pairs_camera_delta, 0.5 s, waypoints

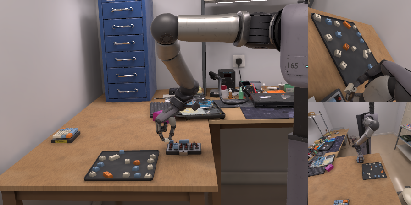R 42 127 1307, 5 98 21, -98 9 -18, 6, tips 13 24 105, 13 49 106, 6 37 59, -8 35 52. Base. Camera 464, -5 -98 -21

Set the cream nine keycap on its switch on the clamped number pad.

position x=+56 y=-3 z=+40 rotation rx=+1.0 ry=+18.3 rz=+3.6 grip=-6 thumb thumb_x=+0 thumb_y=+4 thumb_z=-1 index index_x=+0 index_y=-4 index_z=-1 middle middle_x=+0 middle_y=+0 middle_z=+0 ring ring_x=+0 ring_y=+0 ring_z=+0 | base forward=+0 left=+0 turn_left=+0.0
